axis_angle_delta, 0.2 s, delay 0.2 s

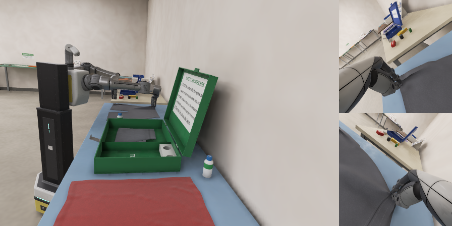R 705 -487 42, 1 1 -100, 86 50 1, 0, tips 20 55 130, 26 64 136, 7 60 135, -11 56 131. L 586 -84 90, 1 0 -100, -85 -53 -1, 0, tips 19 -49 132, 27 -58 137, 6 -50 133, -11 -55 131. Base. Camera -1268 -1308 557, 92 29 -26, 32 -94 8

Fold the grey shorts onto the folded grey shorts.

right position: -0.3 -0.2 1.1; rotation: -0.81 0.58 0.02 0.7; thumb: 0.3 2.9 -1.8; index: -0.5 -2.8 -1.3; middle: -0.1 -1.1 -0.6; ring: 0.0 0.0 0.0
left position: -0.9 -0.7 1.8; rotation: -0.12 0.99 0.01 0.5; thumb: 0.0 0.2 0.0; index: -0.1 0.3 -0.1; middle: 0.0 -0.4 0.2; ring: 0.0 0.0 0.0
base: 0.0 0.0 0.0
